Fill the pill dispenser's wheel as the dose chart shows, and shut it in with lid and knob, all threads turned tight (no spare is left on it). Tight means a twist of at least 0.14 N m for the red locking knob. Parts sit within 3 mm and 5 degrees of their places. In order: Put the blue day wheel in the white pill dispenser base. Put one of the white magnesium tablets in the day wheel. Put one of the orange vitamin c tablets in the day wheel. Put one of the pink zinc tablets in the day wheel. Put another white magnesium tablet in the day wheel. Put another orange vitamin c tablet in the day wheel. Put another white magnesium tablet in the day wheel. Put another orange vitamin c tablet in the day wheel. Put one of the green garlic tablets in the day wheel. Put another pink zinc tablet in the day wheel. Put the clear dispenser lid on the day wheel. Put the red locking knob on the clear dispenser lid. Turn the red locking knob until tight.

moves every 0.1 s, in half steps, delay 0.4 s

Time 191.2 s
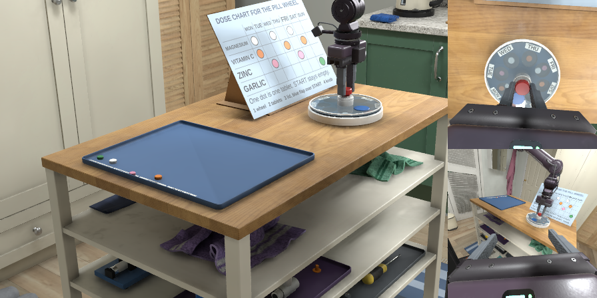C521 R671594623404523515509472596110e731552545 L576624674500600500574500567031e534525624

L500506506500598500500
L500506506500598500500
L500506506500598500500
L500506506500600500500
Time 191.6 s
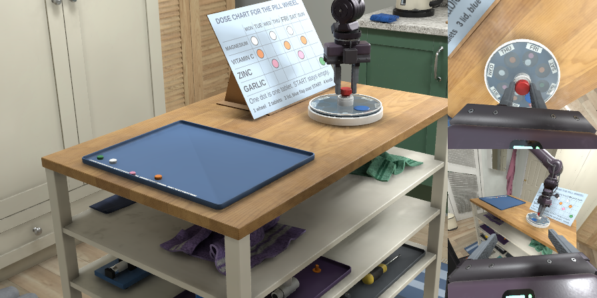C521 R671594623404523515509472596110e731552545 L576624674500600500599500489031e535521626

L500506506500600500500
L500506506500598500500e513468511
L500506506500598498500
L500506506500598498500
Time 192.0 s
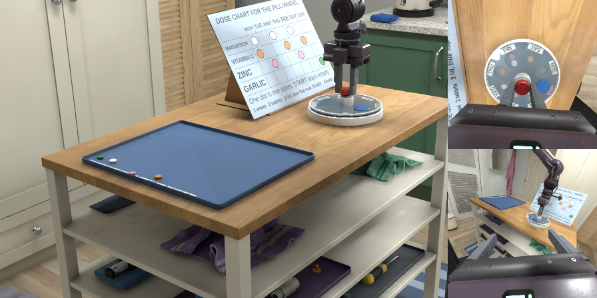C521 R671594623404523515509472596110e731552545 L576624674500600500565500424031e536516627

L500506506500594500500
L500506504500584500500
L500506504500568500500
L500506504500552500500
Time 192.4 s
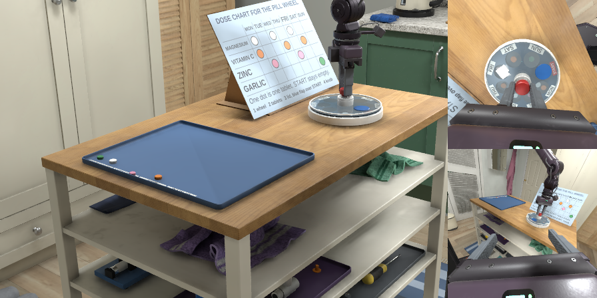C521 R671594623404523515509472596110e731552545 L576624674500600500496500400031e538511629

L500506504500532498500
L500506504500514500500
hold
hold
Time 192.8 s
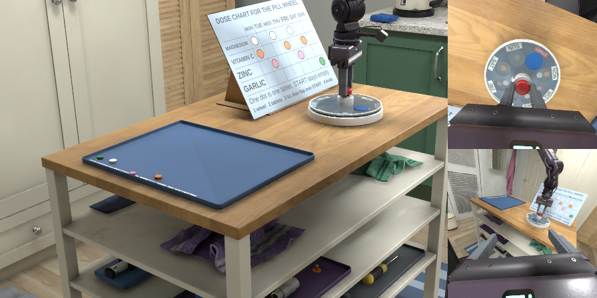C521 R671594623404523515509472596110e731552545 L576624674500600500446500416031e541507630

L500506504500498498513
hold
hold
L500506504500500500500
hold
